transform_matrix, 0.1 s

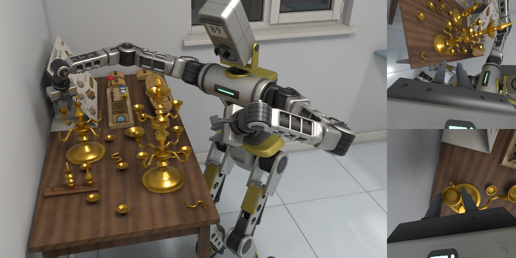R 465 -593 978, -4 -25 -97, -99 17 -1, 45. L 409 185 1136, -12 -79 -61, -66 -39 64, 24. Base. Camera 1222 833 1743, -64 -58 -50, -67 75 -1
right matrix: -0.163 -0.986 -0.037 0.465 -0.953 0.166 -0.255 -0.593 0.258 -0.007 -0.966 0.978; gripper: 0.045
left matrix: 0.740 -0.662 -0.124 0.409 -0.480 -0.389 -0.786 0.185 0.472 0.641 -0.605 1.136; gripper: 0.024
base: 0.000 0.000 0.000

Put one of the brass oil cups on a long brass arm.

right matrix: -0.161 -0.986 -0.044 0.461 -0.959 0.166 -0.229 -0.612 0.234 0.006 -0.972 0.974; gripper: 0.035
left matrix: 0.741 -0.660 -0.124 0.409 -0.479 -0.391 -0.786 0.185 0.470 0.642 -0.606 1.136
